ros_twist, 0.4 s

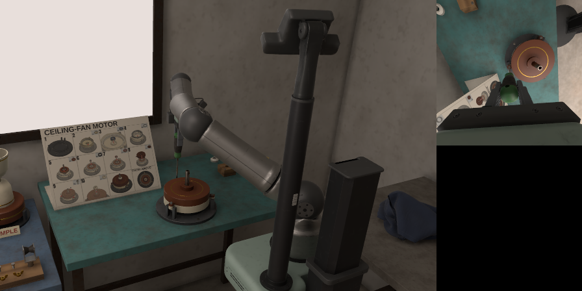R 611 148 1041, 0 1 -100, -99 15 0, 32. Camera -844 798 1748, 79 -45 -41, -47 -88 6

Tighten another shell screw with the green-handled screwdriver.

twist: {linear: {x: 0.001, y: -0.001, z: 0.000}, angular: {x: 0.01, y: 0.01, z: -0.87}}
gripper: {position: 0.000}
